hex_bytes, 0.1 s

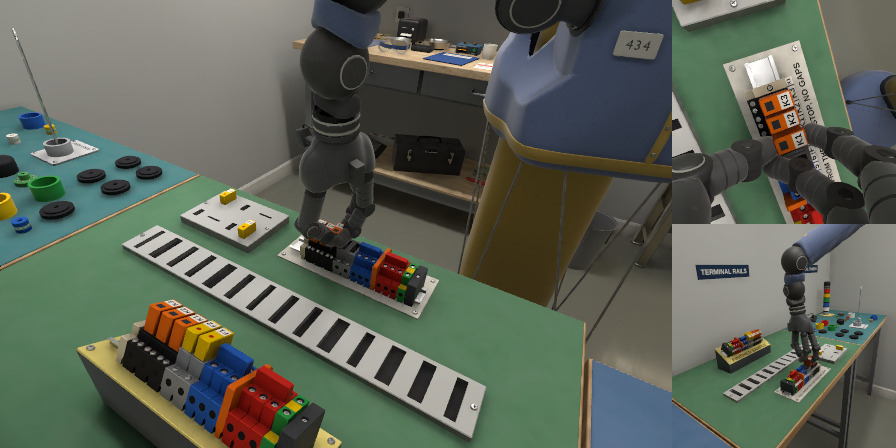R 22 344 483, 7 99 15, 79 -15 59, 3, tips 0 -17 173, 15 26 179, -15 -9 169. Camera 418, 3 56 83, 100 -5 0

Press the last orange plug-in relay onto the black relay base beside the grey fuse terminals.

7FA7FD81C800800800FFF8007EA814800800800800800800
